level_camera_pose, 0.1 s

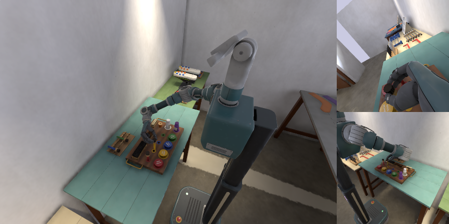R -69 815 683, 68 38 -63, -68 0 -73, 18, tips 15 29 124, 24 62 125, 6 63 125, -10 43 56, -22 42 51. Base. Camera 1754, 2 64 76, 100 -3 0
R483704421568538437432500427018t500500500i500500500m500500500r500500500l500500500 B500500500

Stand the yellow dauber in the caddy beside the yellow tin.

R482704420568539437432501427004t501513496i499493498m500494497l501500500
